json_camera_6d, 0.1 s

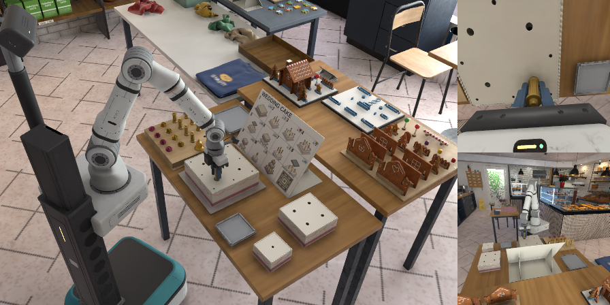R -50 87 1737, 0 76 65, 55 54 -63, 23. Base. Camera 1330, 1 -75 -66
{"arm": {"position": [-0.050, 0.087, 1.737], "rotation": [0.832, -0.364, 0.419, 0.555, 0.544, -0.630], "gripper": 0.023}, "base": [0.000, 0.000, 0.000]}

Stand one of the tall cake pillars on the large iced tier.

{"arm": {"position": [-0.051, 0.087, 1.737], "rotation": [0.832, -0.364, 0.419, 0.555, 0.544, -0.629], "gripper": 0.038}, "base": [0.000, 0.000, 0.000]}
